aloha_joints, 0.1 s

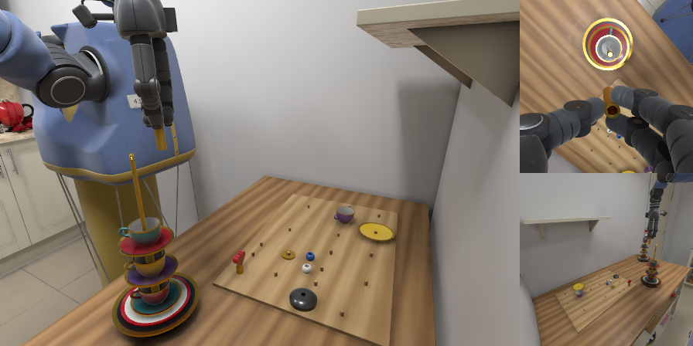R joints 147 52 -122 127 -83 35 22, 565 -318 409, 1 1 -100, -70 71 0, 2, tips 0 -13 176, 15 13 178, -15 10 178. Torso joints 663. Base. Camera 954 -623 475, -50 79 -35, 85 53 -1
[2.570, 0.913, -2.131, 2.210, -1.450, 0.605, 0.391, 0.01, 0.000, -0.013, 0.176, 0.015, 0.013, 0.178, -0.015, 0.010, 0.178, 0.663, 0.000, 0.000, 0.000]

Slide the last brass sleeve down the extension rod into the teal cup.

[2.682, 0.938, -2.224, 2.230, -1.461, 0.646, 0.340, 0.00, 0.000, -0.006, 0.173, 0.015, 0.008, 0.176, -0.015, 0.005, 0.176, 0.661, 0.000, 0.000, 0.000]
